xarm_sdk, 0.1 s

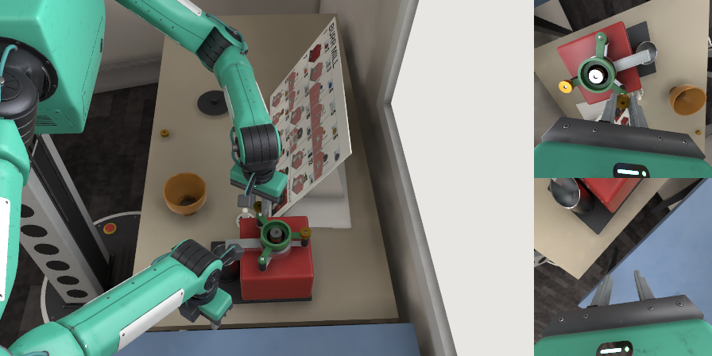R 352 -407 922, 0 -1 -100, 81 -58 0, 41. L 463 -168 954, -1 0 -100, -88 48 0, 22. Base. Camera 457 -802 1887, 2 61 -79, 100 -3 0
right.set_servo_cartesian([351.7, -407.1, 921.7, 179.8, 0.4, 54.6])
right.set_gripper_position(315)
left.set_servo_cartesian([463.1, -168.4, 953.5, 179.8, -0.3, -118.4])
left.set_gripper_position(173)
base.move(0.0, 0.0, 0.0)

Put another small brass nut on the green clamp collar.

right.set_servo_cartesian([351.7, -406.6, 921.9, 179.7, 0.4, 54.6])
left.set_servo_cartesian([465.6, -162.9, 941.2, 179.8, -0.4, -118.4])
left.set_gripper_position(103)
